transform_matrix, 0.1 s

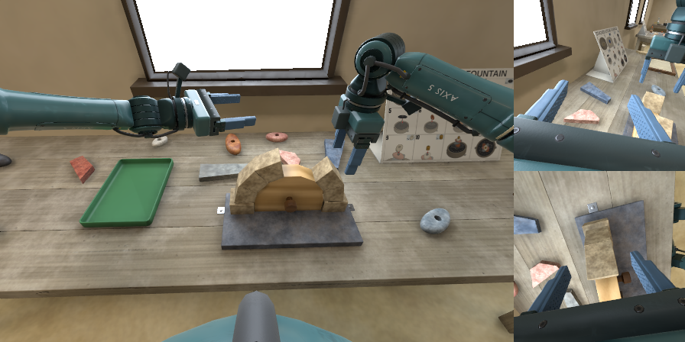R 520 -198 191, 1 2 -100, -100 -2 -1, 84. L 607 33 260, 43 -89 -15, -90 -41 -15, 84. Base. Head 0 42. Camera 113 0 512, 74 0 -67, 0 -100 0
right matrix: 0.023 -1.000 0.010 0.520 -1.000 -0.023 0.019 -0.198 -0.019 -0.011 -1.000 0.191; gripper: 0.084
left matrix: -0.070 -0.902 0.427 0.607 -0.197 -0.407 -0.892 0.033 0.978 -0.147 -0.149 0.260; gripper: 0.084
base: 0.000 0.000 0.000
head: -0.002 0.734

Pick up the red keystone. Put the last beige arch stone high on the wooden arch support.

left matrix: -0.050 -0.770 0.636 0.656 -0.209 -0.615 -0.761 0.078 0.977 -0.171 -0.130 0.286
head: -0.005 0.733
